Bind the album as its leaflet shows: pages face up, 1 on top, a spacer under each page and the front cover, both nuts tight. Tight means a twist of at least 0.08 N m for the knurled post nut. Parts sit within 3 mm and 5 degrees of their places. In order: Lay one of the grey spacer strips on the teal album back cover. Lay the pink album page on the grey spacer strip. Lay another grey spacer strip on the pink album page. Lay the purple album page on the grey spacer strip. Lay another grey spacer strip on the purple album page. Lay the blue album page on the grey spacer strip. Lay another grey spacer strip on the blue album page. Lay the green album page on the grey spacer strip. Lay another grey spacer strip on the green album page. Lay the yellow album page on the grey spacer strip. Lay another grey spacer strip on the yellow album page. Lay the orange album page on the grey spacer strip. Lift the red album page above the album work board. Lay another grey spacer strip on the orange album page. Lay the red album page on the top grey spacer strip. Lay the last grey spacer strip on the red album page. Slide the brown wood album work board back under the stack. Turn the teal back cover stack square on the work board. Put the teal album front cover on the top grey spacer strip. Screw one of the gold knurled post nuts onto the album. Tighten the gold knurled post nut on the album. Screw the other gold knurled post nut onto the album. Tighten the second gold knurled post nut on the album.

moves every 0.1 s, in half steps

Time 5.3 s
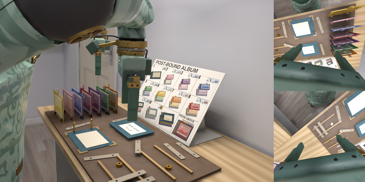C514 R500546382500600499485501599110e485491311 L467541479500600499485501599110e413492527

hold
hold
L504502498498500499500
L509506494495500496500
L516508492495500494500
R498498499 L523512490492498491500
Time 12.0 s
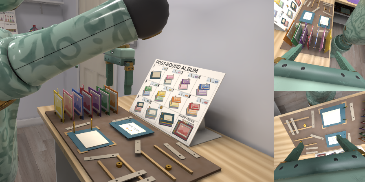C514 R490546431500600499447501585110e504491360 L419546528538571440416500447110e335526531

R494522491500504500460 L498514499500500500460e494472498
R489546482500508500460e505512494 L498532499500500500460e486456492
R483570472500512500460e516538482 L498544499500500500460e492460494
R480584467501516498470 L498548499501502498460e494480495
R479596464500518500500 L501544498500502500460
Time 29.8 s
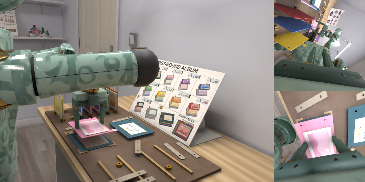C514 R464585448501600499585500553083e505520390 L427545517532524408531406486022e347544534

hold
R500522500 L504504505509506492500
R500544500 L508508513517512480500
R501548498 L512510517521514476500
R502544497 L511510518522516474500
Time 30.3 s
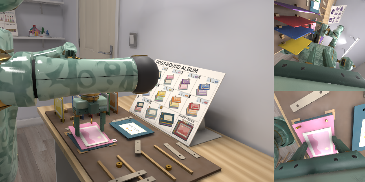C514 R465593448501600498585500553083e505524390 L429546520528530409516405473022e352545534

R498522499 L510510517522516474500
R498508499502500501510 L512510517522516474500
R498502499502500501509 L512510517522516474500
R501498498 L511510518522516474500
R511482496500504500500 L510510520522514474500
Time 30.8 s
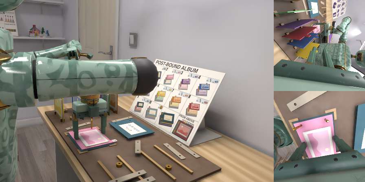C514 R465595448501600498585500553092e505526390 L433549525524542412487412454022e359544536

R523470490500510500500 L511510518522514474500
R550474480502518501500 L512510517522516474500
R573482473502526501460e522498437 L514510518522516474500
R584484468500532500460 L514510518522516474500
R587486468500534500477 L513510520522514474500
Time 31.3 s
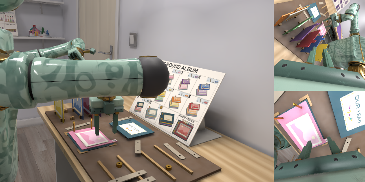C514 R479589442500600499593501536052e510523378 L436552530523552418462427443022e364542537

R588486466500534500500 L512510521522514474500
R586486465500532500500 L511510518522516474500
R582486467501530498500 L514510518521516476500
R576488472501528498500 L513508520521514476500
R558490479500522500500 L513508520520514473500
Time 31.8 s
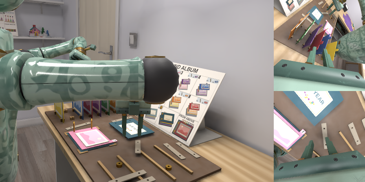C514 R504586433499600500600501505039e512521363 L440555536527562426437454438022e366540538

R539492484500516500500 L513510520520516473500
R520496490 L514510521522516474500
L516508519522514474500
L514508518522514474500
L513508520521514476500
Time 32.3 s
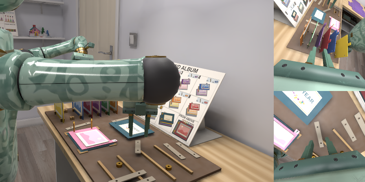C514 R508585432499600500600501500039e512521360 L444558541532568434421481441022e367539538

L513508520521514476500
L512506517518512479500
L506502509510508487500
R500498500
hold
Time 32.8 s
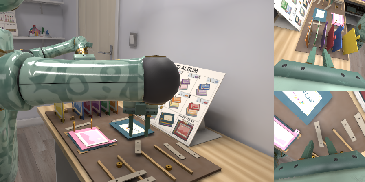C514 R508585432499600500600501500039e512521360 L446559544537570439415500448022e368539538

hold
R499518502492502494484 L498510483
R499536504484504491500 L497522468
R496542505486502492500 L497530458
R499538502489502494500 L499536452
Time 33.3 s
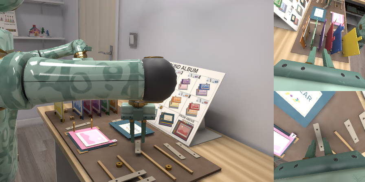C514 R508593433505599491600495499023e512522366 L446565537537571440415500448022e364542537

R501530498 L508538453501498498500e484532491
R501522498 L513536462
L514530471498500499500
R498502499 L511522478
L506512489
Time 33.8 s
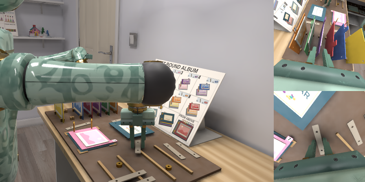C514 R508597433505599489600495499023e511525368 L449573529538570440415500447022e362549535

hold
hold
R500498500500500500476
hold
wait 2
L500498497500500500478
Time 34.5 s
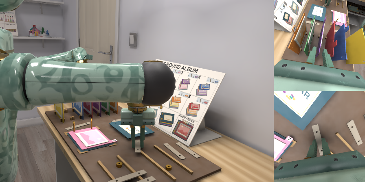C514 R508596433505599489600495499017e511525368 L449573529538570440415500447022e362549535

hold
L500498500
hold
hold
hold
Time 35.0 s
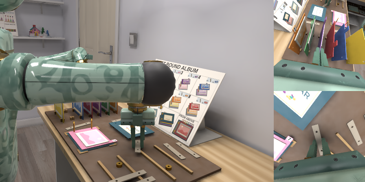C514 R508596433505599489600495499017e511525368 L449573529538570440415500447001e362549535

R498496499
R496472499501502498500
R486446502501508498500 L497494498
R464434508502520501500 L497472498
R445434514503530502500 L498444499
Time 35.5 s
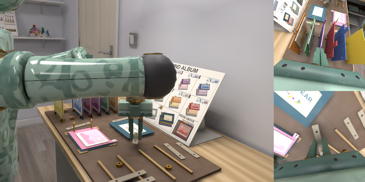C514 R506589433505599490600494494017e511520368 L449573529538571440415500447001e363548536

R436446515504536501500 L498416499499500502500
R434464515504538501500 L497398498498498503500
R435480516504538501500 L495394496495496506500
R434490518504538501500 L492402494489494512500
R435496516504538501500 L488426493484490518500
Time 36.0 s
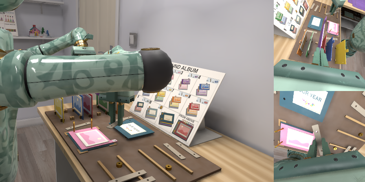C514 R489578438502600493592495461017e510519373 L448548529536570439416496445001e367539538

R435500516504538501500 L484448491480486523500
R434502518504538501500 L481472488478484526500
R434504518504538501500 L481490488477484528500
R435508516504538501500 L483498490478484526500
R435512516504536501500 L483500490478484526500
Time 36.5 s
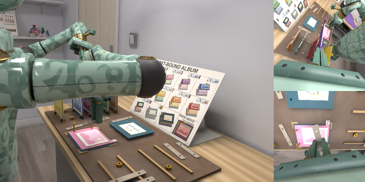C514 R470579443500600497570497428017e508525383 L444539526529565430431464438001e368536539

R441516516504534501500 L481498488478484526500
R448516513504530501500 L480500490478484526500
R470510507503518500500 L483500490478486526500
Re496514505 L483498490478486526500e495514496
R498500499 L483498490477484528500
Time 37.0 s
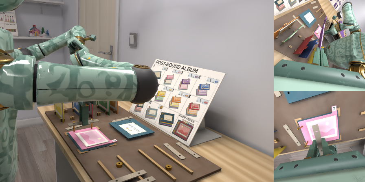C514 R459582446500600499553500415017e505531390 L439539524525556421452436440001e366539538

L483500490478484529500
R500500500500500500500 L483498490480484527500
L483498490478484526500
L484498491478486526500
L484498491478486526500
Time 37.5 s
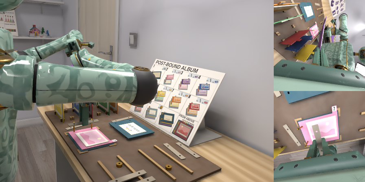C514 R459582446500600499553500415017e505531389 L435539521524546415477417449001e362542537

L484498491478484526500
R498498499 L484498491477484528500
L484498491477484528500
L484498491478484526500
L484504491478484526500
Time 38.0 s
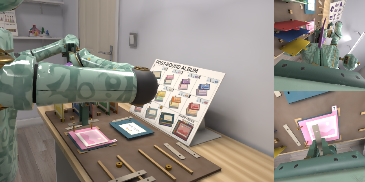C514 R459582446500600499553500415017e505531389 L431539519527533410509406468001e355544536

L484510491478486526500
L486524492479486524500e467508490
L489532492483488522500e470510490
L494524495489492514500
L497508498
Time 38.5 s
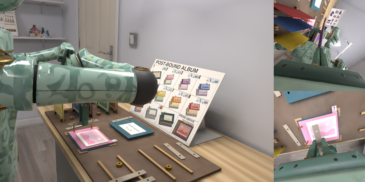C514 R459582446500600499553500415017e505532390 L428544517531525408531406485001e348546533

hold
hold
R494502518
R490504537
R487506548
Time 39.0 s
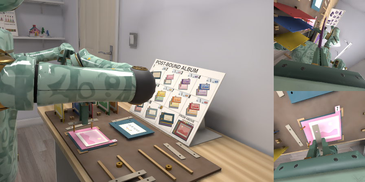C514 R458583449500600499553499415017e504532393 L428545517532524408532406486001e348546533

R487506550501500498500
R488504546
R488504539
R493506522
R498510506
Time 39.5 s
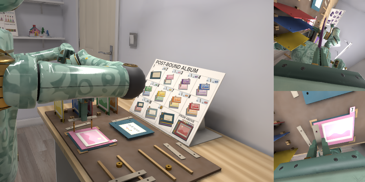C514 R455584460500600499553499415017e498532402 L427545517532524408532406486001e348546533

R500510500
R498510499
R498506499
hold
hold
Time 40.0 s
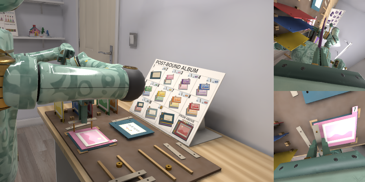C514 R455587460500600500553499415017e498533402 L427545517532524408532406486001e348546533

R500520500
R500542500
R498544499
R500534497
R501518498
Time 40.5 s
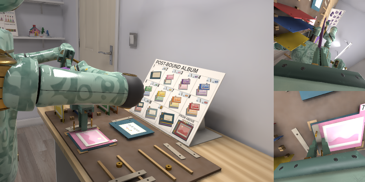C514 R455595460500600499553499415017e498538402 L427545517532524408532406486001e348546533

R500506500500500500510
R500504500500500500504
R501500498
R501478498
R500450497
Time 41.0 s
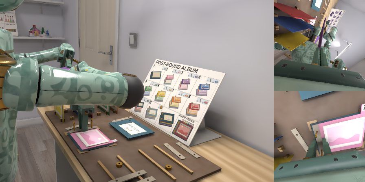C514 R456594460500600499553499415021e498537402 L428545517532524408532406486001e348546533

R502434497503488500500
R508436493504476498540
R510450493506468499540
R512466491507464500540
R512474491507462500540
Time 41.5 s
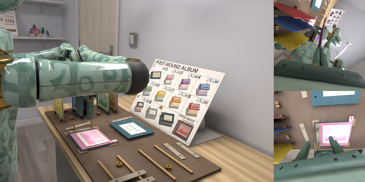C514 R457580459501600503568502427062e501527398 L427545517532524408532406486001e348546533

R512474491508462499538
R512476491508462499500
R512476491507462500500
R513476490507464500500
R512476491507464500500
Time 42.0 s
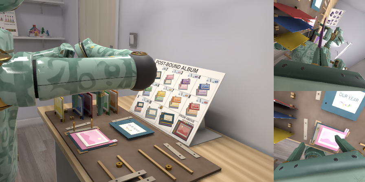C514 R461573457498599511591507459100e505522391 L427545517532524408532406486001e348546533

R512474491507462500500
R512474491508462499500
R512476491508462499500
R510476490507464500500 L501500496
R511474488507464500500 L512502481500502500500
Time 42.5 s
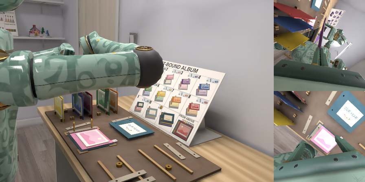C514 R464567455493598517599508494100e507519384 L428545517532524408532406486001e348546533

R512474491507462500500 L526506462500504500500
R512476491507462500500e508496473 L540510440501506498500
R510476490507462500500e508498473 L551514426500508500500
R511474488508462499500e506496475 L557516418498508499500
R511474488508464499500 L558518416498508499500
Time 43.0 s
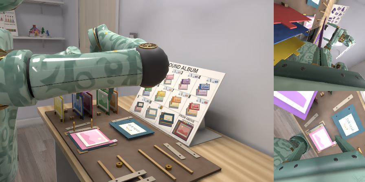C514 R467561452486597520596508526100e509517377 L437548503527525407531406484001e358555532

R511476488507464500500 L557516415500508500500
R510476490507462500500 L557516415500508500500
R510474490508462499500 L558516416500508497500
R510474490508462499500 L558516416500508497500
R511474488507462500500 L557516418500508500500
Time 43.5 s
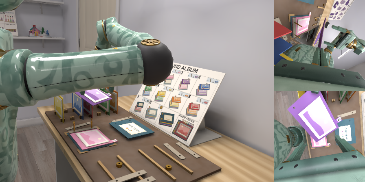C514 R471553449479595521579504562100e510514372 L455553478518524405529406482001e377565528

R511476488507462500500 L552516424500508500500
R510478490507466500500 L540512440
R507480490507470500500 L527508458500502500500e538516479
R502486494504482501500 L513504480
R501494498501494498500
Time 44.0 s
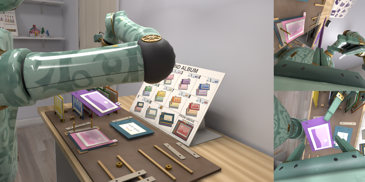C514 R473548447472594520558500581100e510512368 L464556464513524404528406480001e389569523

L500500500
R498500499500500500500
hold
hold
R494520505500500500495
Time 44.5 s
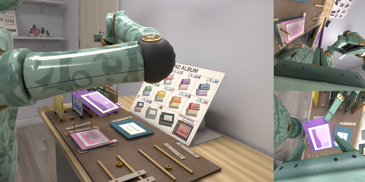C514 R473548447472594520558500582100e510512368 L464556464514524404528406480001e389569523

R489540512
R488550513497498500500
R486548512
R488538509
R492526504
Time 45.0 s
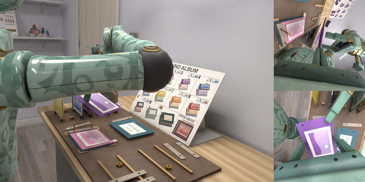C514 R470560450472594518557501582095e510518372 L464556464514524404528406480001e389569523

R494512501
hold
hold
R498500499500500500460
R498500499500500500460
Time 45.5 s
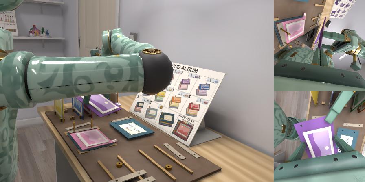C514 R470561450472594519557501582083e511519372 L464556464513524404528406480001e389569523

R498500499500500500460
R498500499500500500490
R498500499500500500490
R498500499500500500490
L500498500500500500521
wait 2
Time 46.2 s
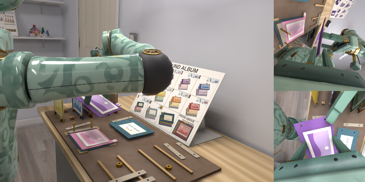C514 R470561450472594519557500582083e511520372 L464556464513525404528406480020e390569523

hold
L498498503
R500498500 L495494524
R500502500498502499500 L490488547
R496518495492510494500 L475484566500498500500
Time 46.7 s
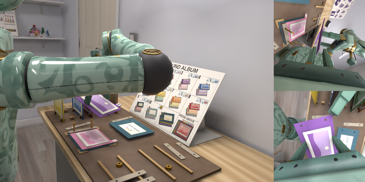C514 R470562450473595518559501581083e511519373 L463554471513524404528406480022e388567525

R494536488487520488500 L458482576500494500500
R492546484485526484500 L444482581500492500500
R492548484483528482500 L437482580500492500500
R493546482480528483500 L434482578500490500500
R493546482480528483500 L433482579500490500500
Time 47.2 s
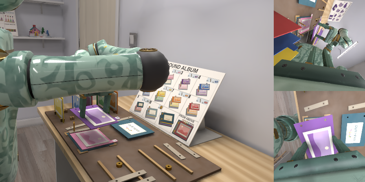C514 R468574446489599509575502566083e509519378 L449550491521524405529406483022e369559531

R492544484483526482500 L433484579500490500500
R494538485486522485500 L434484578500492500500
R496522489492514491500 L436484575500492500500e438462503
L441484568500492500500e449464502
L452488554500494500500
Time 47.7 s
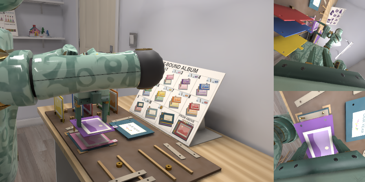C514 R467582443500600499585500553083e508520384 L431545513531524408531406486022e351549533

L466492539500496500500
L483496520
hold
L498500499
hold
R499500502
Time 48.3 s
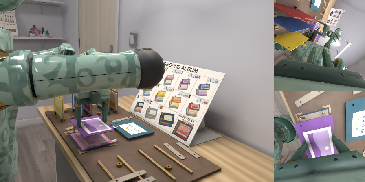C514 R467581444500600499585500553083e508520384 L427545517532524408531406486022e347545533

R494502508
R488504516
R487504520498500499500
R490504517
R493506510
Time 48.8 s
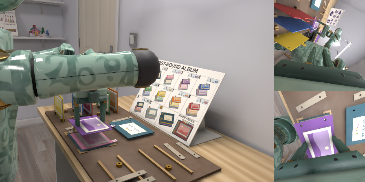C514 R465583448501600498585500553083e506520389 L427545517532524408531406486022e347545533

R496510502
R500510500
R501510498
hold
R498504499
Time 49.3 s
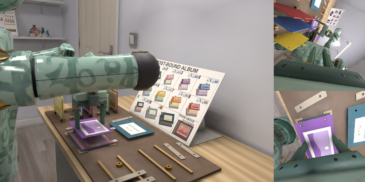C514 R465585448501600499585500553083e506522389 L427545517532524408531406486022e347545533

hold
hold
R500518500 L498502503510506490500
R500538500 L498508506517512480500
R500540500 L500510510521514476500
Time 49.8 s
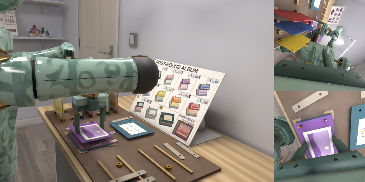C514 R465591448501600498585500553083e506524390 L427546518529528409521405477022e349545534

R500530497 L500510510522516474500
R498516499 L497510510522516474500
R498506499500498500510 L498510509522516474500
R500500500500498500509 L498510509522516474500
R501494498 L497512510522516474500
